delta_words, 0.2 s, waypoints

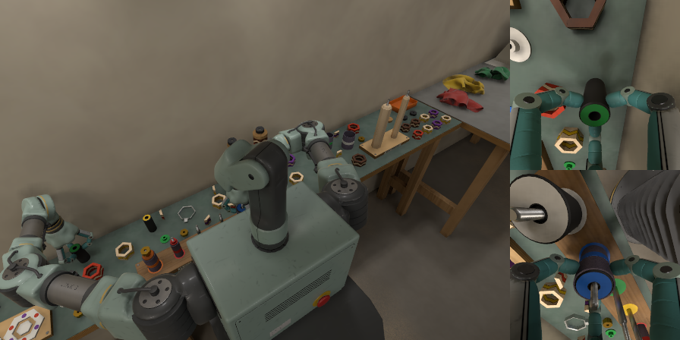R -104 849 663, 1 100 0, -50 0 -87, 44, tips 0 -31 134, 26 15 133, -26 15 133. L -687 869 536, 0 100 0, -87 0 49, 32, tips 0 24 132, 21 -12 132, -21 -12 131. Base. Camera 924, -5 69 72, 100 7 0

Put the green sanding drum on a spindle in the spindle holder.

R down 1 open 4t500498500i502501500m498501500 L up 1 close 14t500495497i493505496m507504496 B500500500
